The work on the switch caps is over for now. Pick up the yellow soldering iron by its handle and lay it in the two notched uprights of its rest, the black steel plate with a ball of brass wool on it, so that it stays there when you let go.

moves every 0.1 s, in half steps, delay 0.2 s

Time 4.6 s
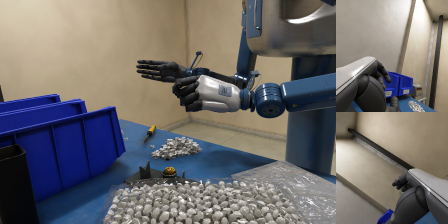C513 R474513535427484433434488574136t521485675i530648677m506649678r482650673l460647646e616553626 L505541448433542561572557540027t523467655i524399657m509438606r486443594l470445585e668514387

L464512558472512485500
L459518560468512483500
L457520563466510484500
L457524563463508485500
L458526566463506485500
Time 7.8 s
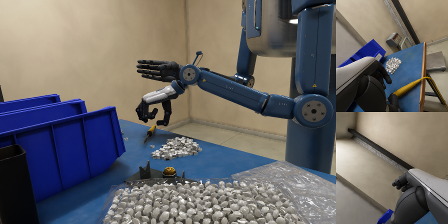C513 R474513535427484433434489574136t521485675i530648677m506649678r482650673l460647646e616553626 L474577491483598503598517488019t524462654i524405656m509438606r486443594l470445585e608555444

L496534498497500489500t500500501i500503500m500500501r499500500l500500501e475494491
L502528501t500497499i501505499m500500497r500500497l500500498
L502518501t500501500i500499500m500500501r501500501l500501501
Li500498501
Lm500500503l501500502
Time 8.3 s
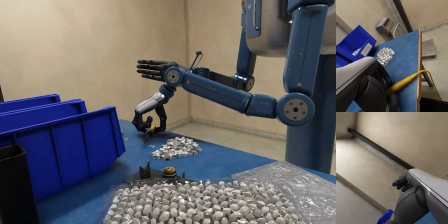C513 R474513535427484433434489574136t521485675i530648677m506649678r482650673l460647646e616553626 L472586491498600500599502488016t524460654i524408656m509438604r485443592l469444584e601553442

hold
Lt501497500i500502500
Lt500494500i500505500
Lt500494500
Li501505500
Li500505500
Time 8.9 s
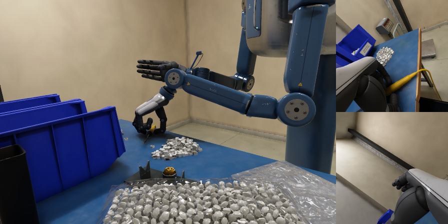C513 R474513535427484433434488574136t521485675i530648677m506649678r482650673l460647646e616553626 L472587491497600500599503488013t524457654i525409657m509438605r486443594l470444585e602554442

Lt500499500i500505500
Lt500498500i500505500
Lt500497500i501505500
Lt500499499i500502499
Lt501495497i501505497m500500497r499500497l500500497
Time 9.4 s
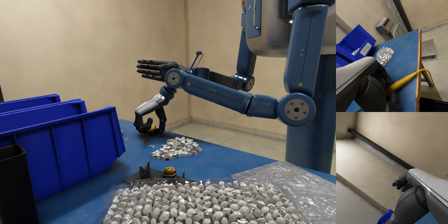C513 R474513535427484433434488574136t521485675i530648677m506649678r482650673l460647646e616553626 L472587491497600500599503488007t524454655i525415657m509438605r486443594l470444585e602554442

Lt501491496i501509495m500501495r500500496
Lt501490496i502509495r500500496l501499496
Lt501489496i502510496m500500495r500500496l501499496
Lm500500495r500500496
Lr500500496l500499497
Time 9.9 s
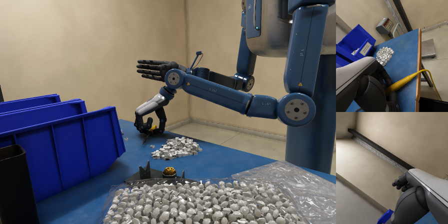C513 R474513535427484433434488574136t521485675i530648677m506649678r482650673l460647646e616553626 L472587490497600500599503488004t524453654i526418655m509439600r486443590l470444581e602554442

Lt502488495m500500496r500499496l500499497
Lm500500496r500499496l500499497
hold
Lm500499496r499499497l500499497
hold
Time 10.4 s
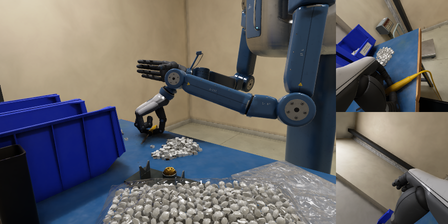C513 R474513535427484433434488574136t521485675i530648677m506649678r482650673l460647646e616553626 L472587491497600500599503488004t524453655i526418655m509439593r486442584l470442576e602554442

Li501508497m500498498r499498498l500499498
hold
L502490501m500499499r500498498
L503482499
L505464496501498503500
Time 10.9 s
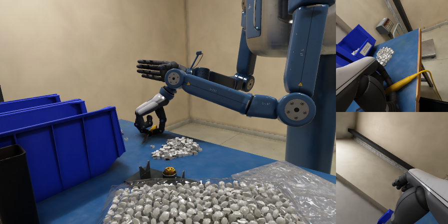C513 R474513535427484433434488574136t521485675i530648677m506649678r482650673l460647646e616553626 L472587491497600500599503488005t524453655i526418656m509437590r486441581l469441573e602554442

L507452490501498507500
L513440484504494518500
L519440478505490528500
L524440468507486533500
L526442460507484533500
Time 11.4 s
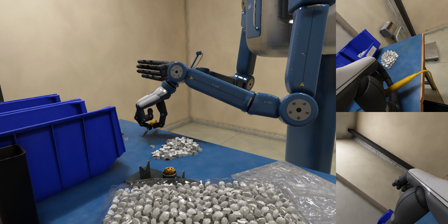C513 R474513535427484433434489574136t521485675i530648677m506649678r482650673l460647646e616553626 L473576488488599502599512491005t524453655i526418656m509436589r486440580l469441573e608554441

L529444445506478531500
L533446434506474526500
L535450419506472519500
L533452409503470511500
L532460403503470504500e533496502
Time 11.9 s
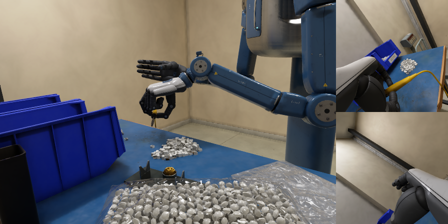C513 R474513535427484433434488574136t521485675i530648677m506649678r482650673l460647646e616553626 L479561475462593503592537510005t524453655i526418656m509436589r486440580l469441573e630555442

L529468400502470501500e521494482
L527476394501470498500e516494479
L526480393501470498500e513498493
L524484392501472498500e511500501
L522492391501472498500e507500504
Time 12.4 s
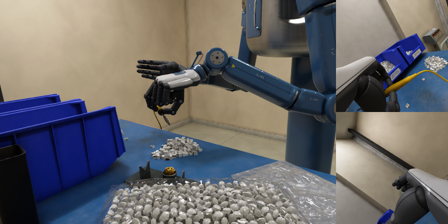C513 R474513535427484433434488574136t521485675i530648677m506649678r482650673l460647646e616552626 L486553449460591497586539534005t524453655i526418656m509436589r486440580l469441573e637553440

L518498391501470498500e499502502
L516504390503470495500t502488494i501508497r499499499
L512510389507470490500
L508512388512470486500
L503518397517472482500
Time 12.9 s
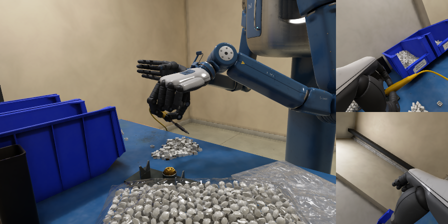C513 R475513535427484433434488574136t521485675i530648677m506649678r482650673l460647646e616553626 L491552422463593491576535555004t524453655i526418656m509436589r485439579l469441572e637553438

L499520404519476478500e430498469
L498524415521478477500e424494464
L496524423522480476500
L494526435524482477500e424486459
L491526441524482477500e431480451
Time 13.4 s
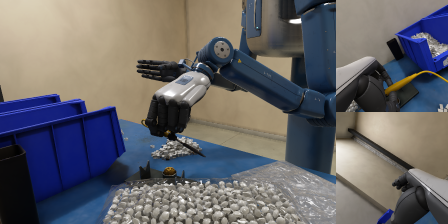C513 R474513535427484433434488574136t521485675i530648677m506649678r482650673l460647646e616553626 L492558399479598500567515573004t524452654i526418656m509436589r485439579l469441572e625553433

L491528450523486478500e437480457
L493524458519492481500
L495518472514496487500
L496510482507498490500
L499504493503500495500
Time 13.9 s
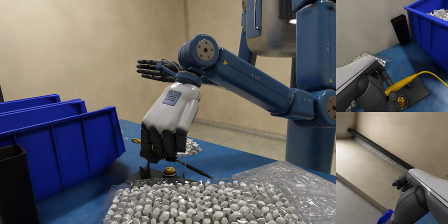C513 R474513535427484433434488574136t521485675i530648677m506649678r482650673l460647646e616553626 L490567385498598522557483581004t524452654i526418656m509436589r485439579l469441572e606548423

hold
hold
hold
hold
hold
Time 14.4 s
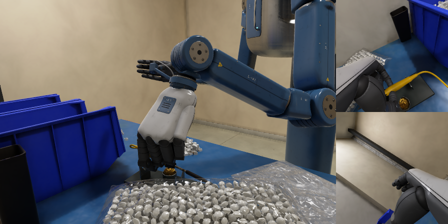C513 R474513535427484433434488574136t521485675i530648677m506649678r482650673l460647646e616553626 L490568383501597524556479580004t524452654i526418656m509436589r485439579l469441572e605548422

hold
L499506502497494496500
L497516501496488491500
L497526501496488491500
L500530500
L502528501
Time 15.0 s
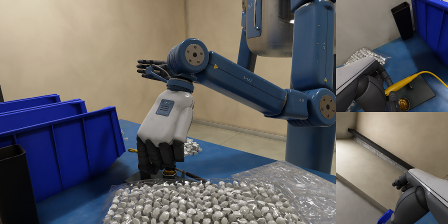C513 R474513535427484433434488574136t521485675i530648677m506649678r482650673l460647646e616553626 L489571383504597522550479584004t524452654i526418656m509436589r485439579l469441572e602548423

L502520501498500499500
L502512501
L504510502
Lt503488494i501508497
hold
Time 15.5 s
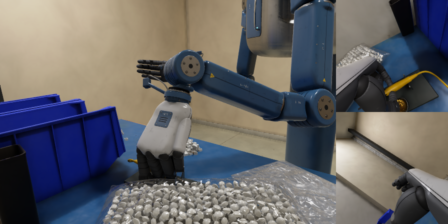C513 R474513535427484433434488574136t521485675i530648677m506649678r482650673l460647646e616553626 L489577382505597522549479584004t524452654i526418656m509436589r485439579l469441572e603548424

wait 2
Lt502491496i501506498
Lt501497499i500502500
Lt500501500i500499500
hold
Lt500501500
L501498503i500499500
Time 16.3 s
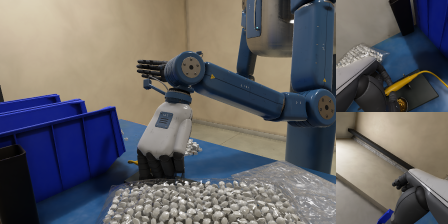C513 R474513535427484433434488574136t521485675i530648677m506649678r482650673l460647646e616553626 L489577383505598522549479584006t524453654i525416657m509436589r485439579l469441572e604548424

Lt500503500i499497500
Lt500507501i499491499m500501505r500502503l501502503
Lt500510502i499491500m500501508r500501505l501503504
Lt500506500i499494500m500501508r501504507l501503508
Lt500500499m500500509r500502508
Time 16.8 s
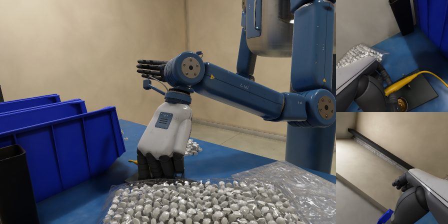C513 R474513535427484433434488574136t521485675i530648677m506649678r482650673l460647646e616553626 L489578383505598522549479584016t524460655i524408656m509437594r485441582l469443575e604548424

L502496501t500497499m500500508r500501506l501500505
L502494501t500499500i500499500m500500506r500499505l501500502
L502484501t500503500i500496500r500500503l501500503
L503470499t500502500i500498500m500500502r500500503
L504454500495498504500t499505500i499496500
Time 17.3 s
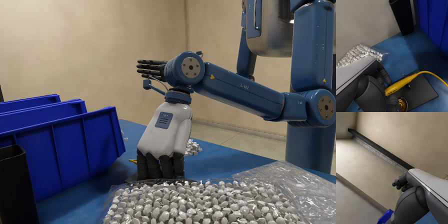C513 R474513535427484433434488574136t521485675i530648677m506649678r482650673l460647646e616553626 L489577383505598522549479584019t524462654i524405656m509438604r486443592l470444583e603548424

L508446502493498510500i499496500l500500501
L512442507485498515500t500504500
L518444509481496519500
L522446514477496522500
L525448516477496522500
